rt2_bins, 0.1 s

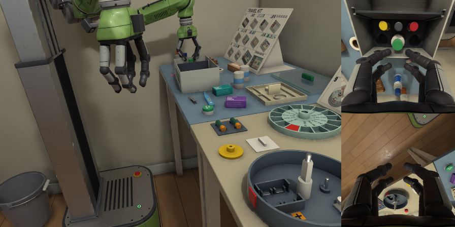R 224 -551 997, 0 0 -100, 54 84 1, 24, tips 18 -20 147, 18 20 147, -18 20 147, -18 -19 146. L 499 115 890, 2 0 -100, -100 8 -2, 29, tips 19 22 146, 18 -23 147, -18 -22 146, -18 22 146. Base. Camera 247 -1069 1147, 10 91 -41, 98 -16 -11

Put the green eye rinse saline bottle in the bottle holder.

0 128 128 128 128 128 128 205 128 128 128 128 128 128 128 128 128 128 128 128 128 126 132 128 128 128 196 128 128 128 128 128 128 128 128 128 128 128 128 128 128 128
